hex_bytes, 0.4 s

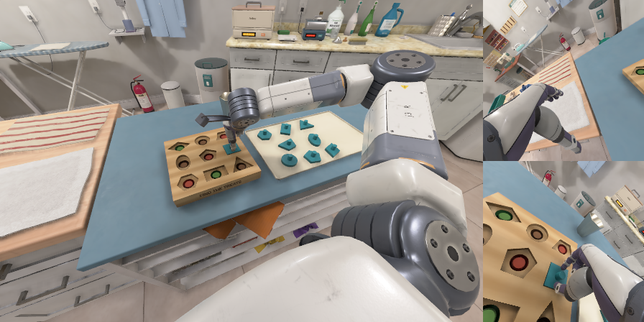R -37 389 449, 0 100 0, -27 0 96, 17, tips 15 25 124, 15 69 125, 6 45 67, -10 41 61, -22 40 54. L -438 139 203, 0 100 0, 54 0 -84, 96, tips 15 12 123, 21 -106 124, 4 -106 125, -13 -107 122, -28 -104 102. Base. Camera 1392, 0 73 68, 100 0 0

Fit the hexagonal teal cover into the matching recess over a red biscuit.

800800788800800800D598008008008057F48098047E883C8027F98207FB804814800800800800800800000800800800800800800800800800800800800800800800800800800
